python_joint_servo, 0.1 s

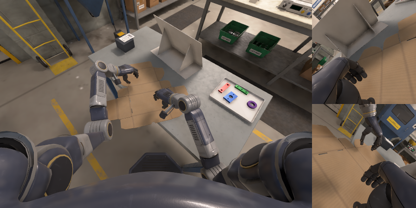R joints 50 4 -71 111 17 -65 -16, 436 -23 876, 15 12 -98, 77 61 19, 47, tips 15 16 124, 21 78 125, 4 78 125, -12 78 122, -27 80 109. L joints 10 36 -1 63 43 -72 -62, 623 155 865, 16 -16 -97, -63 74 -22, 46, tips 15 -16 124, 21 -77 125, 4 -78 125, -12 -78 122, -27 -80 109. Torso joints 609. Base. Head 0 60. Camera 100 0 1453, 49 0 -87, 0 -100 0
right.servo_j([0.875, 0.062, -1.236, 1.930, 0.297, -1.141, -0.288])
right.gripper.move(0.047)
right.move_thumb(0.015, 0.016, 0.124)
right.move_index(0.021, 0.078, 0.125)
right.move_middle(0.004, 0.078, 0.125)
right.move_ring(-0.012, 0.078, 0.122)
right.move_little(-0.027, 0.080, 0.109)
left.servo_j([0.166, 0.629, -0.014, 1.103, 0.752, -1.259, -1.089])
left.gripper.move(0.046)
left.move_thumb(0.015, -0.016, 0.124)
left.move_index(0.021, -0.077, 0.125)
left.move_middle(0.004, -0.078, 0.125)
left.move_ring(-0.012, -0.078, 0.122)
left.move_little(-0.027, -0.080, 0.109)
torso.move(0.609)
base.move(0.000, 0.000, 0.000)
head.move(0.001, 1.052)

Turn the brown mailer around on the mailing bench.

right.servo_j([0.863, -0.175, -1.156, 2.025, 0.108, -1.171, -0.359])
right.move_middle(0.004, 0.079, 0.125)
right.move_little(-0.028, 0.081, 0.109)
left.servo_j([0.160, 0.626, -0.045, 1.130, 0.755, -1.357, -1.113])
left.move_index(0.021, -0.078, 0.125)
left.move_little(-0.027, -0.081, 0.109)
